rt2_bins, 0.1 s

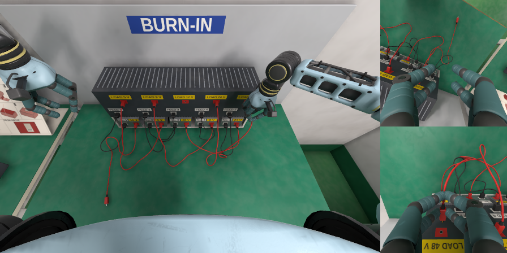R 481 -247 224, 2 3 -100, -4 100 3, 0, tips 19 -2 129, 19 7 131, -19 9 131, -19 -12 131. L 390 349 383, 0 0 -100, -42 91 0, 28, tips 18 22 131, 19 -22 131, -19 -22 131, -19 22 131. Base. Head 0 57. Camera 125 1 685, 55 0 -84, 0 -100 0

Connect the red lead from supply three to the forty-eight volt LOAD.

0 128 128 128 128 128 128 255 128 128 128 128 128 128 128 128 128 128 128 128 128 128 128 128 128 128 190 128 128 128 128 128 128 128 128 128 128 128 128 128 128 128 128 128
